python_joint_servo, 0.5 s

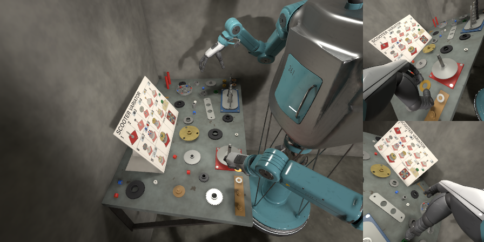R joints -6 36 29 138 44 -98 13, 342 -387 237, 0 0 -100, 100 -5 0, 96, tips 15 -12 123, 21 106 124, 4 106 125. L joints 19 52 -41 119 58 -54 6, 363 169 108, -13 -15 -98, -74 67 0, 16, tips 17 -25 107, 17 -67 108, 6 -45 63. Torso joints 429. Base. Camera 538 545 757, 2 -73 -69, -99 9 -12
right.servo_j([-0.113, 0.629, 0.500, 2.417, 0.759, -1.706, 0.222])
right.gripper.move(0.096)
right.move_thumb(0.015, -0.012, 0.123)
right.move_index(0.021, 0.106, 0.124)
right.move_middle(0.004, 0.106, 0.125)
left.servo_j([0.338, 0.914, -0.710, 2.069, 1.004, -0.944, 0.105])
left.gripper.move(0.016)
left.move_thumb(0.017, -0.025, 0.107)
left.move_index(0.017, -0.067, 0.108)
left.move_middle(0.006, -0.045, 0.063)
torso.move(0.429)
base.move(0.000, 0.000, 0.000)

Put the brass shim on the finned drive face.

right.servo_j([-0.112, 0.629, 0.499, 2.418, 0.760, -1.706, 0.223])
left.servo_j([0.377, 0.569, -0.811, 2.152, 0.527, -1.230, 0.546])
left.gripper.move(0.000)
left.move_thumb(0.017, -0.028, 0.105)
left.move_index(0.018, -0.062, 0.106)
